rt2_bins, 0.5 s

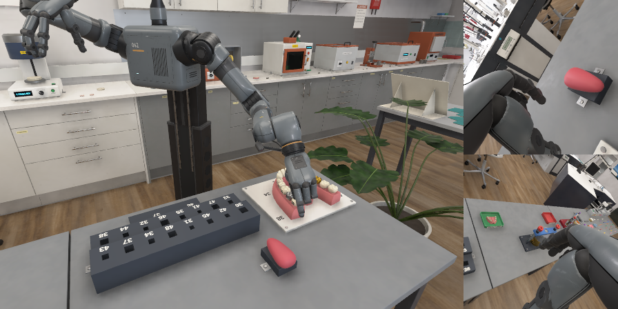R 535 67 513, 0 0 -100, 100 0 0, 96, tips 17 -13 122, 29 106 123, 6 107 125, -18 107 121. L 385 694 127, -6 21 -98, -86 -50 -6, 41, tips 17 -7 124, 27 -85 126, 6 -44 75, -13 -41 66. Base. Camera 1012 770 571, -82 -37 -44, -42 91 1

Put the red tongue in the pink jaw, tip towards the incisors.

0 128 128 128 128 128 128 0 128 128 128 128 128 128 128 128 128 128 128 128 159 125 128 134 130 58 145 128 128 128 128 128 128 128 128 128 128 128 128 128 128 128
